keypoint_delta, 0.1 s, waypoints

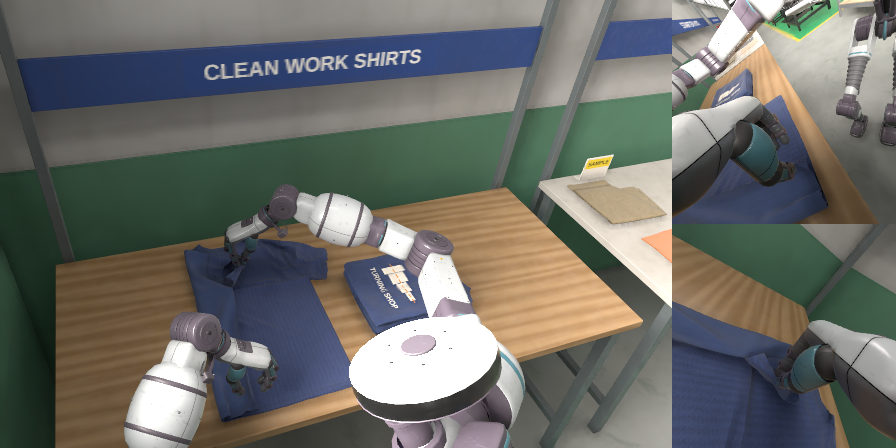R -205 1181 1280, -8 100 -1, -100 -8 -5, 0, tips 20 51 154, 31 66 156, 5 62 155. L -115 1175 825, 0 100 0, -93 0 -38, 35, tips 22 -30 153, 30 -86 155, 6 -85 155. Base. Camera 1262, 5 62 78, 100 -8 0

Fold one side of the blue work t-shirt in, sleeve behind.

R521512500499500500499500506t505535485i497476489m502489494 L500500500497501499505500503t500501500i500500500m500498500 B500500500
